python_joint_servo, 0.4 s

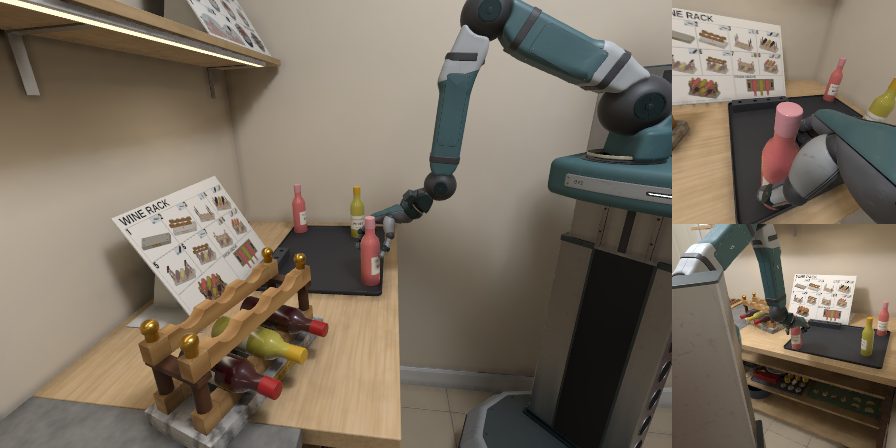R joints 45 51 124 -43 47, 456 -341 102, 53 9 -84, 17 -99 0, 63, tips 15 8 124, 21 86 125, 4 85 126. Torso joints 772. Base. Camera 918 319 462, -45 -83 -34, -87 49 -4
arm.servo_j([0.778, 0.893, 2.159, -0.744, 0.823])
arm.gripper.move(0.063)
arm.move_thumb(0.015, 0.008, 0.124)
arm.move_index(0.021, 0.086, 0.125)
arm.move_middle(0.004, 0.085, 0.126)
torso.move(0.772)
base.move(0.000, 0.000, 0.000)

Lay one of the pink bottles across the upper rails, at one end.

arm.servo_j([0.782, 0.991, 2.111, -0.796, 0.821])
arm.move_thumb(0.015, 0.008, 0.125)
arm.move_index(0.021, 0.086, 0.126)
